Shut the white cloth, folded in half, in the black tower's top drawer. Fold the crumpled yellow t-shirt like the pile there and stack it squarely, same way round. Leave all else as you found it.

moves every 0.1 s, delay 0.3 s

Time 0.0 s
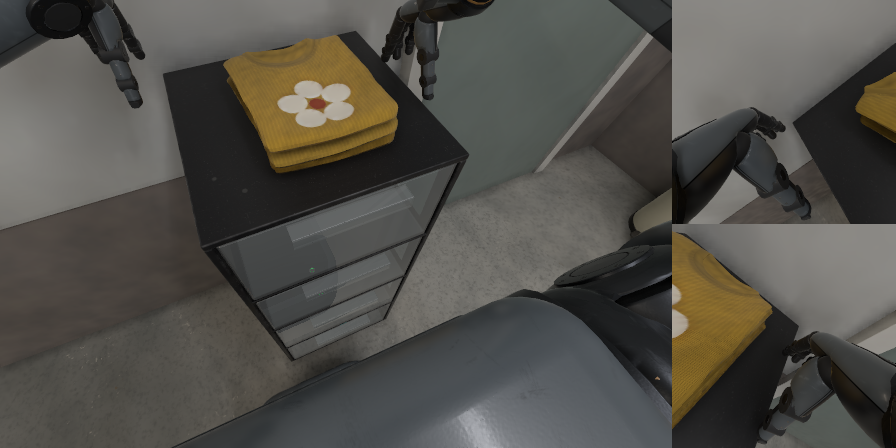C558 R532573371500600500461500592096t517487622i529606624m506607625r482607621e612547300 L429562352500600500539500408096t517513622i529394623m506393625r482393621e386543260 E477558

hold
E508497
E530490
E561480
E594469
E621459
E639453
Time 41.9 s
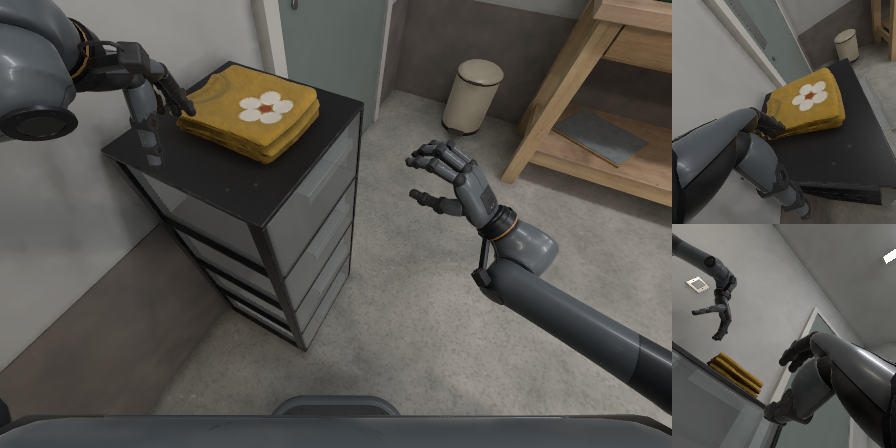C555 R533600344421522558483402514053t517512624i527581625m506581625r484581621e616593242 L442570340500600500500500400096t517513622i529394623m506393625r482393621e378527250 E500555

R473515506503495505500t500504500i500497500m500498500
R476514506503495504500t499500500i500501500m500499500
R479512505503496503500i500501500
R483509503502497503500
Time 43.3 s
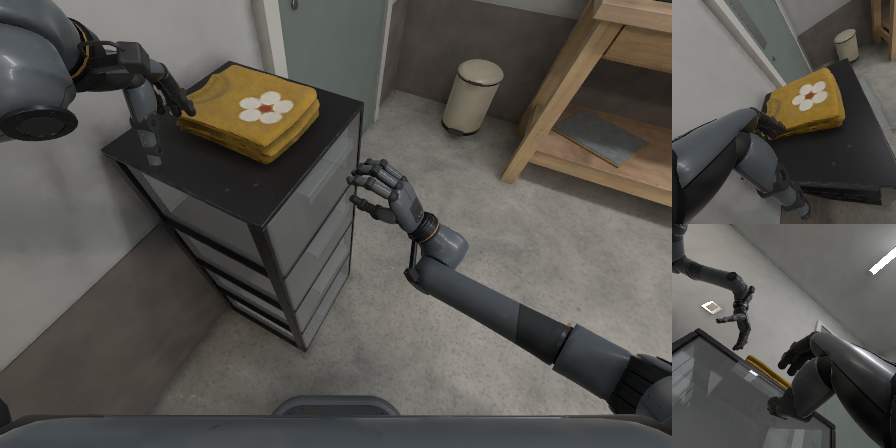C555 R511612348412506547495400502044t517517623i526577625m506577624r485578621e601605259 L442570340500600500500500400096t517513622i529394623m506393625r482393621e378527250 E500555

R495498503
R495499502
R496499502
R496499503
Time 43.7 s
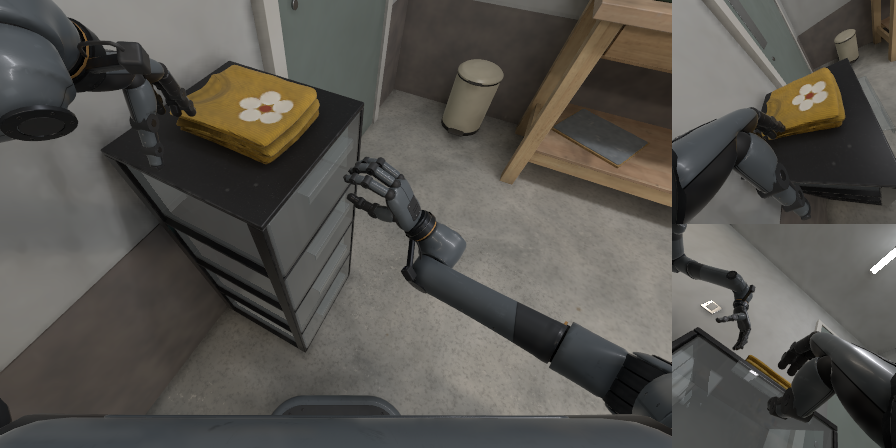C555 R509611349412506546495400502044t517517623i526577625m506577624r485578621e599606260 L442570340500600500500500400096t517513622i529394623m506393625r482393621e378527250 E500555

R495499503
R495499502
R495499502
R495499503
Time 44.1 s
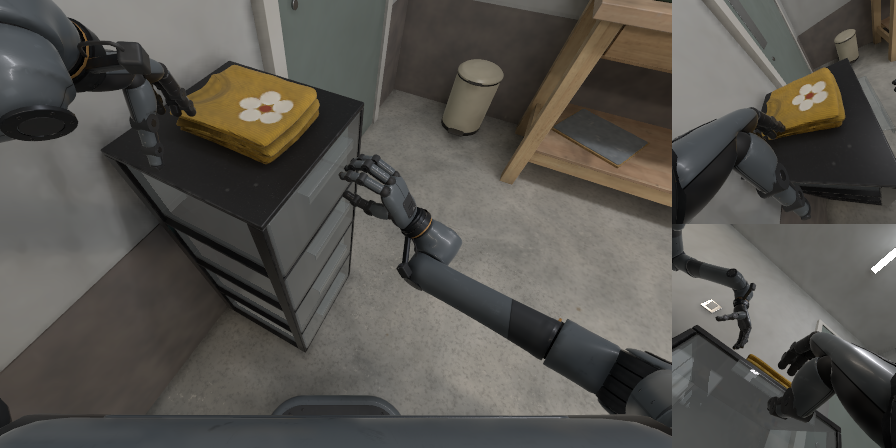C555 R507610351412506546495400502044t517517623i526577625m506577624r485578621e598606262 L442570340500600500500500400096t517513622i529394623m506393625r482393621e378527250 E500555

R495499503
R495499503
R495499502
R495500502
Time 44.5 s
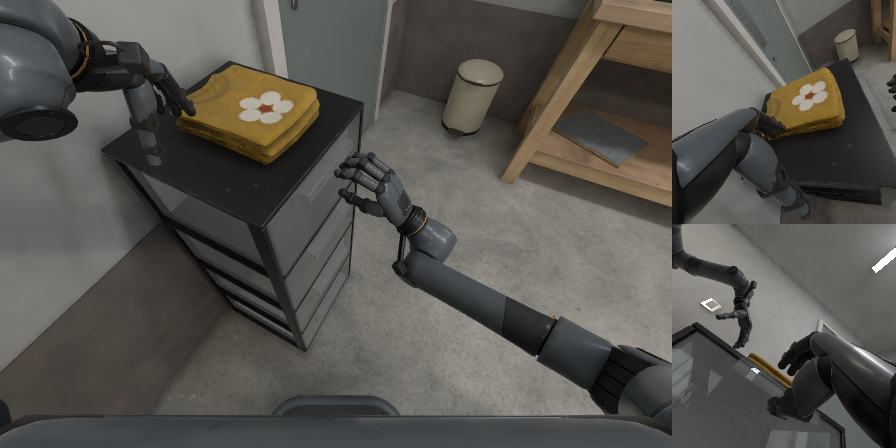C555 R504610352412506546495400502044t517517623i526577625m506577624r485578621e596607263 L442570340500600500500500400096t517513622i529394623m506393625r482393621e378527250 E500555

R495500502
R495500503
R496500503
R495500503
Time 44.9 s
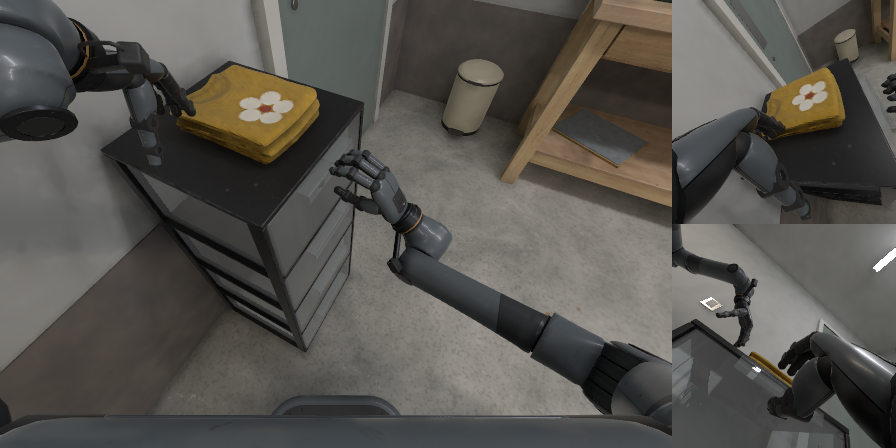C555 R502610353412506546495400502044t517517623i526577625m506577624r485578621e595607264 L442570340500600500500500400096t517513622i529394623m506393625r482393621e378527250 E500555

R495499502
R495499502
R495500502
R495501503
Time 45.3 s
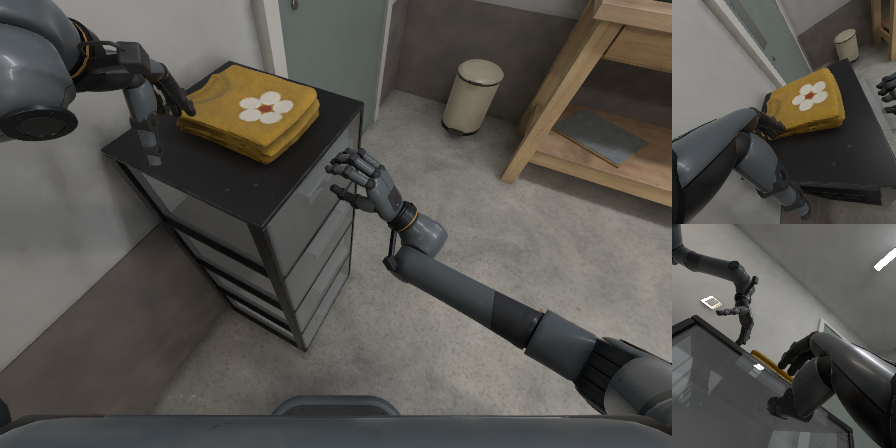C555 R500610354412506546495400502044t517517623i526577625m506577624r485578621e593608266 L442570340500600500500500400096t517513622i529394623m506393625r482393621e378527250 E500555

R495500503
R495500503
R495500502
R496500502
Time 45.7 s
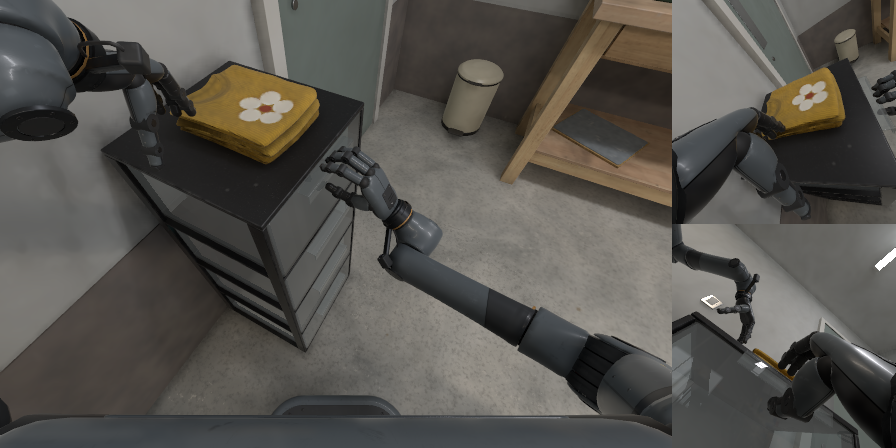C555 R498610355412506546495400502044t517517623i526577625m506577624r485578621e591608267 L442570340500600500500500400096t517513622i529394623m506393625r482393621e378527250 E500555

hold
hold
hold
Rt500505500i500495500m500495500r500495500
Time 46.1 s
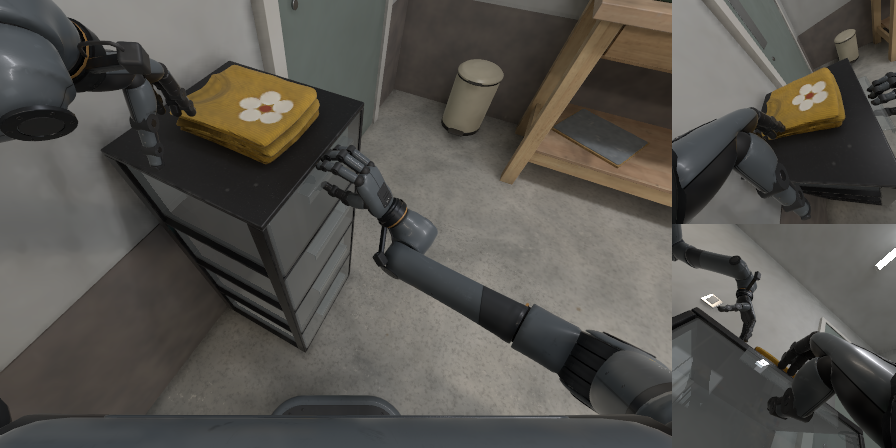C555 R496610356412506546495400502044t517517623i526577625m506577624r485578621e590608268 L442570340500600500500500400096t517513622i529394623m506393625r482393621e378527250 E500555

hold
Ri500495500m500495500r500495500
Rt500504500i500495500m500495500r500495500
Rt500504500i500495500m500495500r500495500
Ri500495500m500495500r500495500
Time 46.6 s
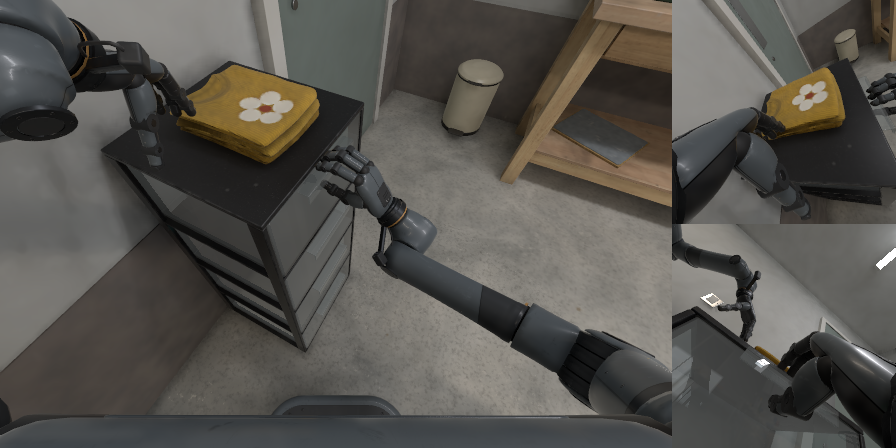C555 R496610356412506546495400502035t517521623i526572625m506573624r485573621e590608268 L442570340500600500500500400096t517513622i529394623m506393625r482393621e378527250 E500555

Rt500504500i500495500m500495500r500495500
Rt500504500i500495500m500495500r500495500
Rt500504500i500499500m500495500r500495500
R500500500t500504500m500501500r501494500
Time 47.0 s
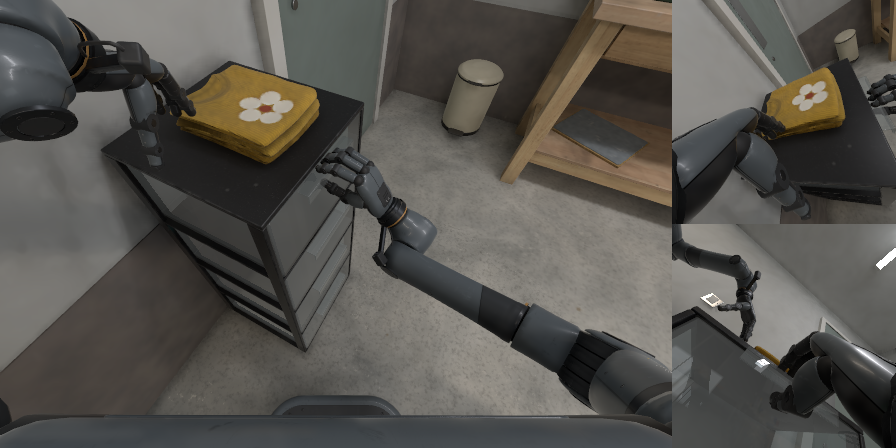C555 R496610356412506546495400502027t517524624i525567625m506567624r486568621e590608268 L442570340500600500500500400096t517513622i529394623m506393625r482393621e378527250 E500555

Rt500504500r500499500e502499502
Rt500502500
Rt501510497i499493498m500495498r500496499
Rt502521493i499486496m500491498r500495498
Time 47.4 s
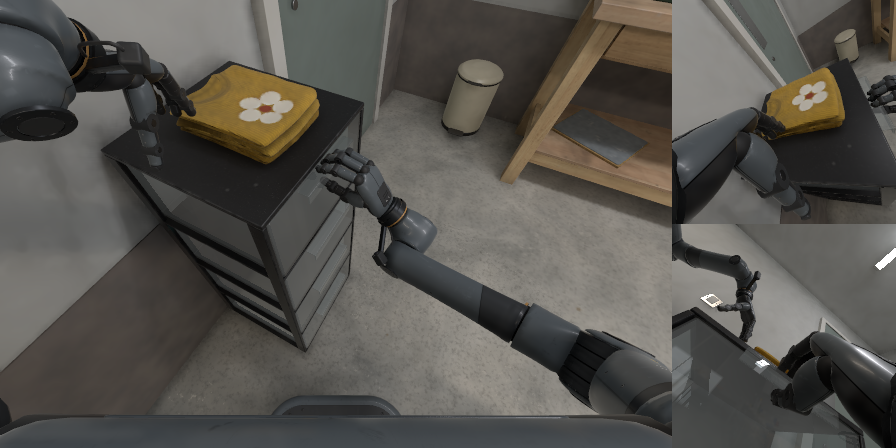C555 R496609356412506546495400502021t517529624i525566625m506566625r486564622e591608268 L442570340500600500500500400096t517513622i529394623m506393625r482393621e378527250 E500555

Rt503530487i498481493m500488496r501493498
hold
hold
Rt504528488
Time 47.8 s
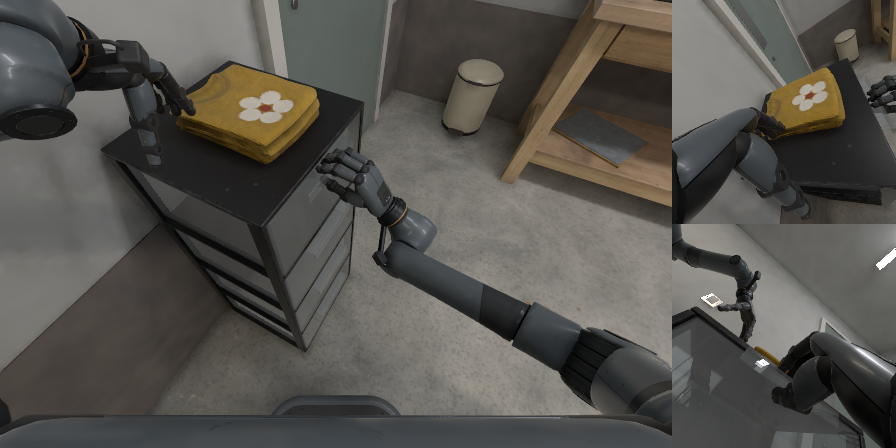C555 R496609356412506547495400502016t517531623i525564624m506564624r486563621e591608268 L442570340500600500500500400096t517513622i529394623m506393625r482393621e378527250 E500555

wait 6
R502501499
R504501498
R506500497
R507500497
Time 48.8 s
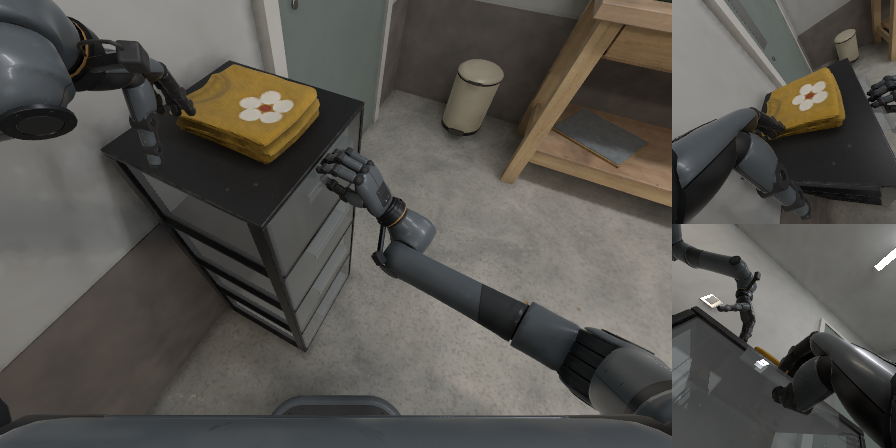C555 R496609356412505547495400501015t517532623i525563624m506564624r486563621e590608268 L442570340500600500500500400096t517513622i529394623m506393625r482393621e378527250 E500555

R507500497
R506500497
R506500497
R507500497500500500500
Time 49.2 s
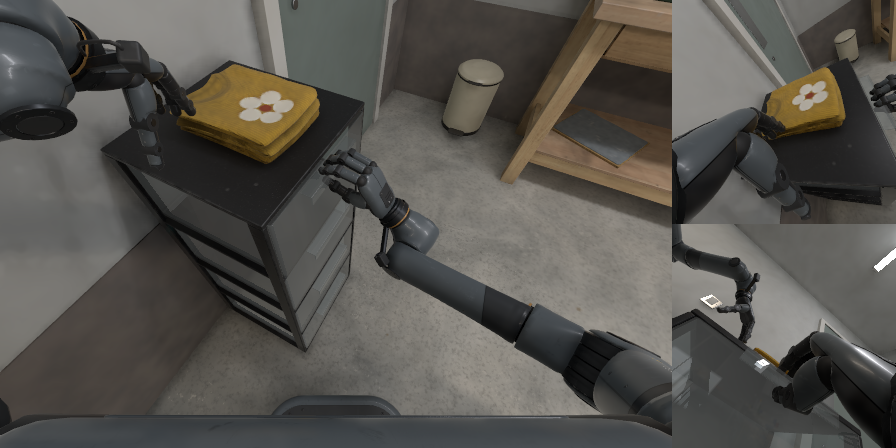C555 R498609355412505547495400501015t517532623i525563624m506564624r486563621e592608267 L442570340500600500500500400096t517513622i529394623m506393625r482393621e378527250 E500555

R507500497
R506500497
R506500497
R506500497
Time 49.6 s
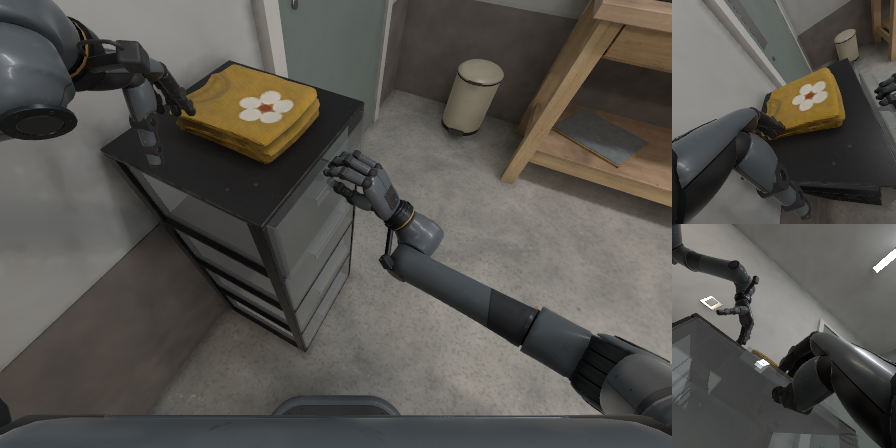C555 R500609354412504547496400501015t517532623i525563624m506564624r486563621e594608266 L442570340500600500500500400096t517513622i529394623m506393625r482393621e378527250 E500555

R506500497
R506500497
R506500497
R506500497
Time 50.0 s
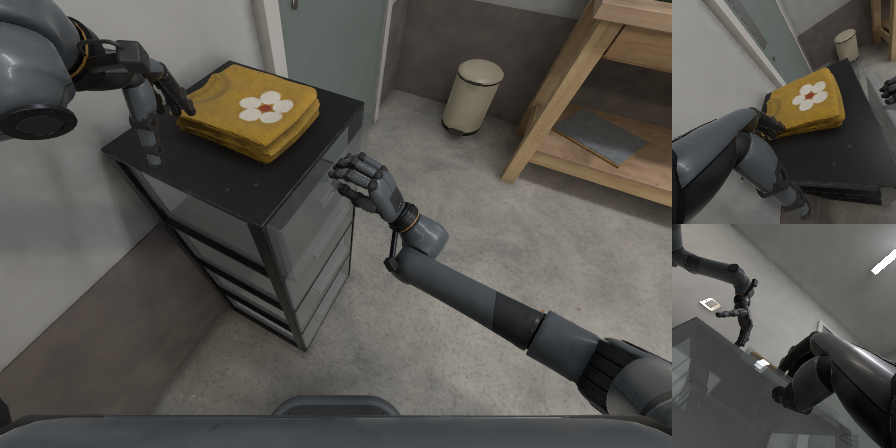C555 R502609353412504547496400501015t517532623i525563624m506564624r486563621e595607264 L442570340500600500500500400096t517513622i529394623m506393625r482393621e378527250 E500555

R506500497
R506500498
R506500498
R506500497500500500500
